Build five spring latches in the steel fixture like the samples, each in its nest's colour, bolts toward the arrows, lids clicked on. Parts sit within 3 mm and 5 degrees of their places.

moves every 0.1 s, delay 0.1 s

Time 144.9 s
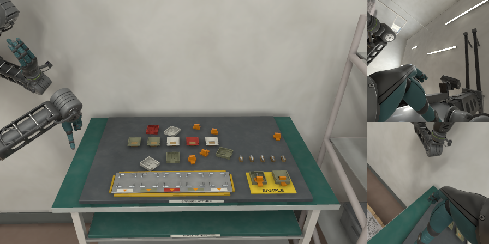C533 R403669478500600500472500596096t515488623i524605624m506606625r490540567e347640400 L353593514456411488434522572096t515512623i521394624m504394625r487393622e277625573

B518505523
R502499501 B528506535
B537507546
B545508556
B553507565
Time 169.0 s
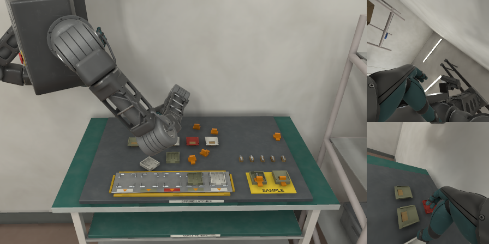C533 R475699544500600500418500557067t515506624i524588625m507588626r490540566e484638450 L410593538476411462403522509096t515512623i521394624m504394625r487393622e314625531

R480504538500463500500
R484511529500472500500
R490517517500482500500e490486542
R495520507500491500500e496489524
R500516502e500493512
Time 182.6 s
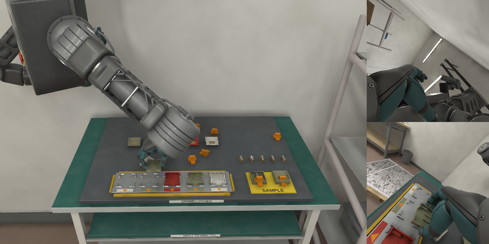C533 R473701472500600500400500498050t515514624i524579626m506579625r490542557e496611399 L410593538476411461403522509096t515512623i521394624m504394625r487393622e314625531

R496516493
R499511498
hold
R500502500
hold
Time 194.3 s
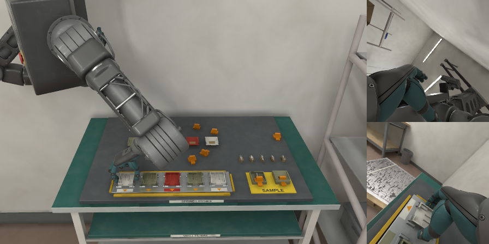C533 R449711469501600501400501498067t514505625i524587625m506588626r490543559e491618399 L410593538476411461403522509096t515512623i521394624m504394625r487393622e314625531

R500498500r500499505
R500495499r500499504
R500487499r500499504
R501478500r500499502
R501477501
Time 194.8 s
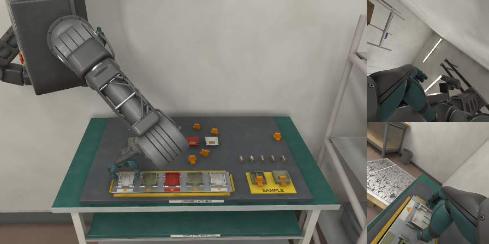C533 R449707469501600501400501498067t515506625i524587625m506588626r490541565e491615397 L410593538476411461403522509096t515512623i521394624m504394625r487393622e314625531

R500483500
R499491500
hold
hold
hold
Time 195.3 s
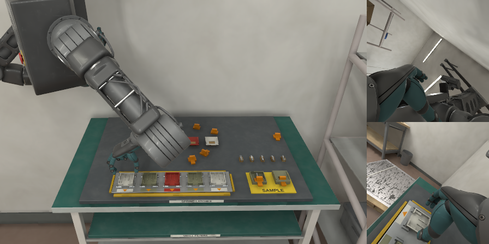C533 R449700469500600501400501498067t515506625i524587625m506588626r490540566e492613396 L410593538476411461403522509096t515512623i521394624m504394625r487393622e314625531

Ri500501500m500499500
Rt500496500i498506500m499488496
Rt500489500i495512500m498466479
Rt500484499i494515499m499460462
Rt500486498i493512498m501470458
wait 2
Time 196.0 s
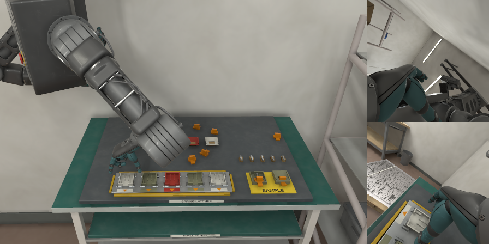C533 R449701469500600501400501498069t515490624i517604624m506545585r490540566e492613396 L410593538476411461403522509096t515512623i521394624m504394625r487393622e314625531

Rm500499494
Rm500500495
hold
hold
R500498500t500517502i500483502
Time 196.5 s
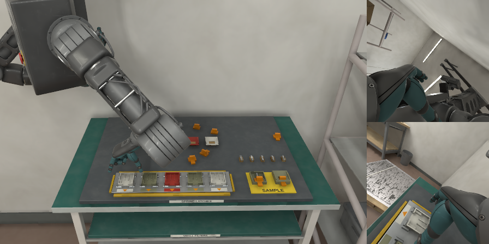C533 R449701469500600501400500498071t515488623i515605624m506544574r490540566e492613396 L410593538476411461403522509096t515512623i521394624m504394625r487393622e314625531

R501497500500501500500
R505495501500502500500t500516501i500485501
R511494503500504500500t500511500i500490500
R525496507500510500500t500511500i500490500
R540499511500516500500t500513500i500489500
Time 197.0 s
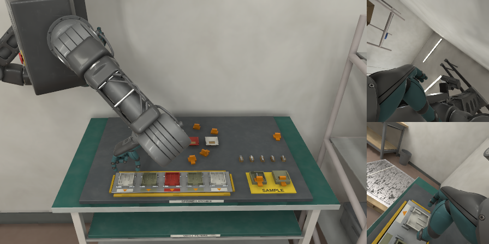C533 R452698470500600501400500502041t515508625i515585626m506544574r490540566e493611394 L410593538476411461403522509096t515512623i521394624m504394625r487393622e314625531

R554501515500520500500t500501500i500501500
R561501518500523500500t500506499i500495499m500500499r500500499
R565500519500525500500t500501500i500496500m500500501r500500501
R565500518500526500500t500503500i500495500e507496505
R565500518500525500500t500502500i500497500m500500501r500500501e508498508
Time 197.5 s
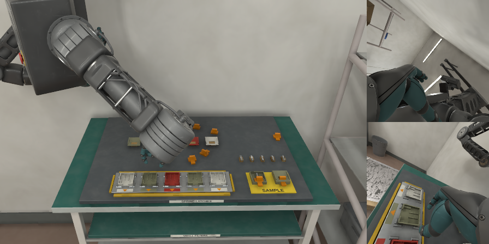C533 R482698479500600501409500542027t515517624i515576625m506544574r490540566e495608395 L410593538476411461403522509096t515512623i521394624m504394625r487393622e314625531

R565500519500525500500t501511498i501489498m500500498r500500498e507501511
R564501519500525500500t500503499i500495499m500500499r500500499e507504513
R564501519500525499500t501510498i501490498m500500498r500500498e507506516
R564500519500525499500t499496501i499505501m500500501r500500501e508507518
R565500519500525499500e508506521
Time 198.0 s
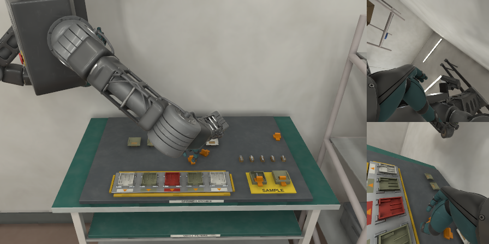C533 R517698489500600500437500578015t516525623i516567624m506543573r490540565e499610403 L410593538476411462403522509096t515512623i521394624m504394625r487393622e314625531

R565501519500525499500e509507525
R564500519500525499500e509507528
R564501519500525500500i500501500e510507533
R561503518500524499500e510506536
R551507515500520499500e507506536
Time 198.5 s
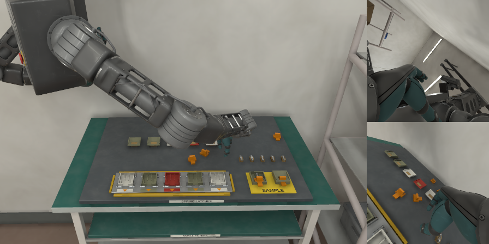C533 R551698499500600500479499598023t515520624i515574625m506543574r490540566e504614419 L410593538476411462403522509096t515512623i521394624m504394625r487393622e314625531

R538512511500515499500e504507535
R522517507500509499500e501508528
R509518504500504499500
R502513500
R500507500
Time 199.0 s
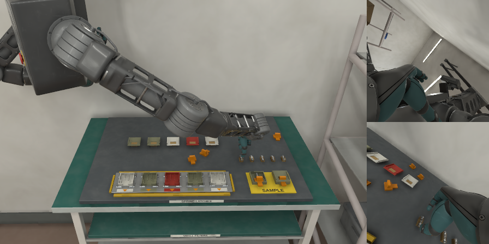C533 R565705503500600501498499600024t515520624i515574625m506543574r490540566e504618432 L410593538476411462403522509096t515512623i521394624m504394625r487393622e314625531

hold
hold
R500500500
hold
R500500500
hold
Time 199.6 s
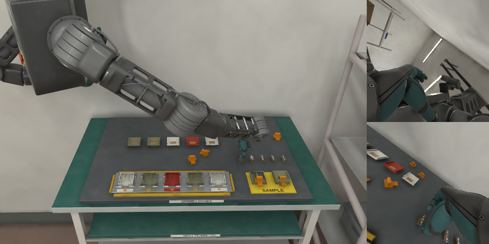C533 R565706503501600501498499600024t515520624i515574625m506543574r490540566e504618433 L410593538476411461403522509096t515512623i521394624m504394625r487393622e314625531

hold
R500502500
R500505500
R500510500
R500513500
R500511500
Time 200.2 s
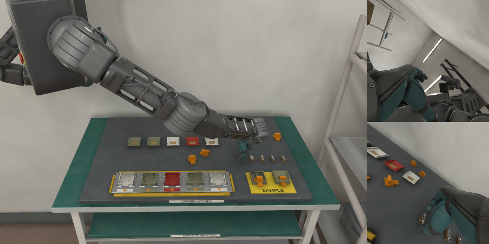C533 R565710503501600501498499600024t515520624i515574625m506543574r490540566e503620436 L410593538476411462403522509096t515512623i521394624m504394625r487393622e314625531

R500507500
R500503499499500500500
R500501500
hold
hold
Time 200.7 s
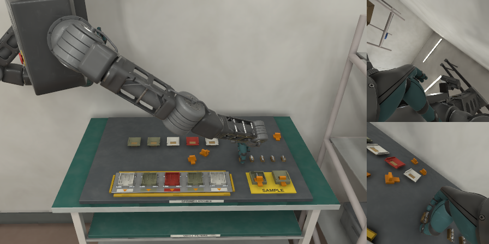C533 R565712503501600500498500600024t515520624i515574625m506543574r490540566e503620439 L410593538476411461403522509096t515512623i521394624m504394625r487393622e314625531

Rt500505500i500495500
hold
Rt500505500i500495500
Rt500505500i500495500
Ri500495500
Rt500501499i500498499r500500499
Rt500501499m500500499
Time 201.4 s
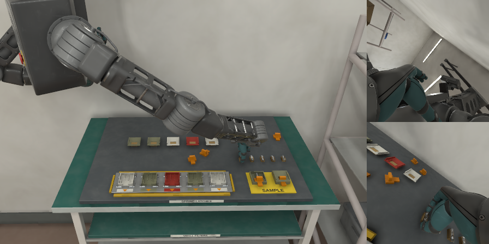C533 R565712503501600500498500600017t515524624i515569625m506543574r490540566e503620439 L410593538476411461403522509096t515512623i521394624m504394625r487393622e314625531

R500497500m500500498r500500498
R499491499
R495480498
R489472496
R477473492
R466480489e497484451
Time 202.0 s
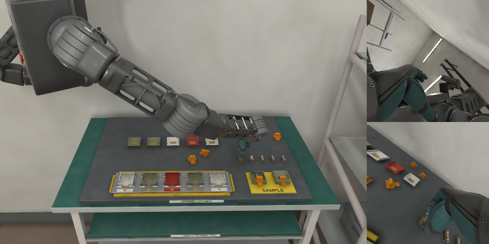C533 R562703502501600500498500600017t515524624i515569625m506543572r490540564e504616423 L410593538476411461403522509096t515512623i521394624m504394625r487393622e314625531

R458489488501500500500e494485455
R455495488
R454499487
R454500487
R455500487
